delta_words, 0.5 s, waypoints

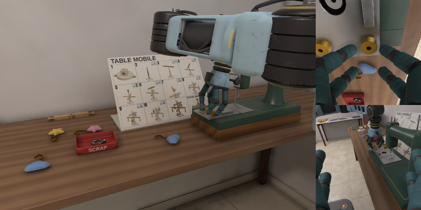R 631 105 782, -99 7 -14, -14 9 99, 112, tips 19 -66 131, 19 66 131, -19 66 131, -19 -66 131. L 175 267 750, -24 97 -8, 31 0 -95, 29, tips 18 22 131, 19 -23 131, -19 -22 131, -19 23 131. Camera 370, -1 31 95, 100 2 0

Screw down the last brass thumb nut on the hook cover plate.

R right 0 tipaway 0 L right 16 down 4 near 12 ccw 74 close 1t500497500i500502500m500503500r500497500
